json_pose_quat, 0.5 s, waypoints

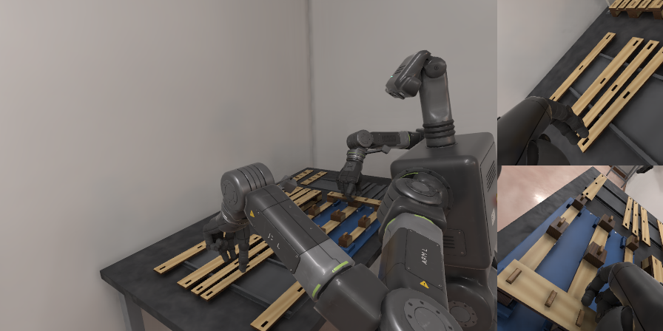R 346 -165 41, -6 0 -100, -1 100 0, 19, tips 17 23 107, 17 69 108, 6 45 63, -10 42 56, -22 42 51. L 335 452 129, 0 0 -100, -96 29 0, 41, tips 15 -19 125, 24 -75 126, 6 -75 126, -10 -40 66, -21 -39 60. Base. Camera -112 874 502, 65 -71 -27, -75 -66 -8
{"right": {"position": [0.346, -0.165, 0.041], "rotation": [0.029, 0.004, -1.000, -0.001], "gripper": 0.019, "thumb": [0.017, 0.023, 0.107], "index": [0.017, 0.069, 0.108], "middle": [0.006, 0.045, 0.063], "ring": [-0.010, 0.042, 0.056], "little": [-0.022, 0.042, 0.051]}, "left": {"position": [0.335, 0.452, 0.129], "rotation": [0.000, -0.596, 0.803, -0.001], "gripper": 0.041, "thumb": [0.015, -0.019, 0.125], "index": [0.024, -0.075, 0.126], "middle": [0.006, -0.075, 0.126], "ring": [-0.010, -0.040, 0.066], "little": [-0.021, -0.039, 0.060]}, "base": [0.000, 0.000, 0.000]}

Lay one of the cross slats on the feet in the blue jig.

{"right": {"position": [0.347, -0.165, 0.039], "gripper": 0.020, "thumb": [0.017, 0.022, 0.107], "index": [0.017, 0.070, 0.108], "middle": [0.006, 0.044, 0.063], "ring": [-0.011, 0.043, 0.056]}}
